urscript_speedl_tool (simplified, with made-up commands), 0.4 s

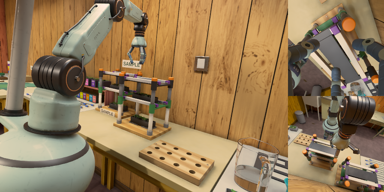R -35 7 1129, 2 100 -1, 99 -2 -15, 61, tips 0 -39 146, 33 19 146, -34 20 146. Base. Camera 401, 1 19 98, 100 -8 0

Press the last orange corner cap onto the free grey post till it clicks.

speedl(in_tool([-0.011, -0.002, -0.004, 0.00, 0.00, 0.00]), a=5)
rq_move(143)
set_thumb([0.000, 0.000, 0.000])
set_index([0.000, 0.000, 0.000])
set_middle([0.000, 0.000, 0.000])
set_base([0.000, 0.000, 0.000])
